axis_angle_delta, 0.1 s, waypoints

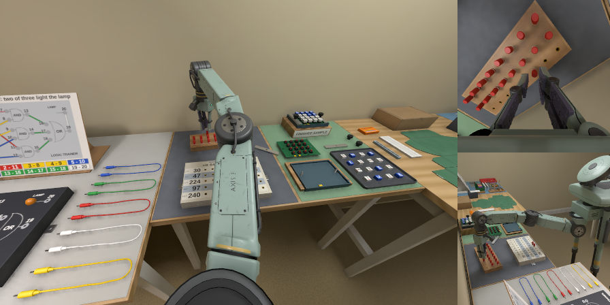R 910 1 79, 0 0 -100, 65 76 0, 19. Base. Head -8 40. Camera 240 -12 461, 76 -11 -64, -14 -99 0

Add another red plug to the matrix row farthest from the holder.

position: 0.0 0.1 -0.2
base: 0.0 0.0 0.0
head: 0.0 -0.2
